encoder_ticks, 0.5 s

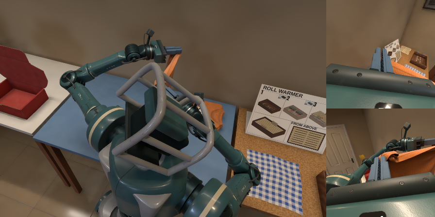R joints 61 7 -50 135 -138 41 34, 253 146 1286, 4 97 24, 100 -5 0, 3. L joints 95 84 -68 121 -89 26 10, 496 262 1285, 83 -55 -5, -55 -83 -5, 3. Torso joints 388. Base. Camera -206 -237 1808, 53 43 -73, 66 -75 4
2737,2128,1479,3587,475,2510,2434,3,3131,3007,1273,3420,1038,2347,2162,3,388,0,0,2048

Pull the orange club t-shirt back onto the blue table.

2737,2130,1479,3588,479,2506,2432,2,3129,3007,1272,3420,1029,2344,2169,0,388,0,0,2048
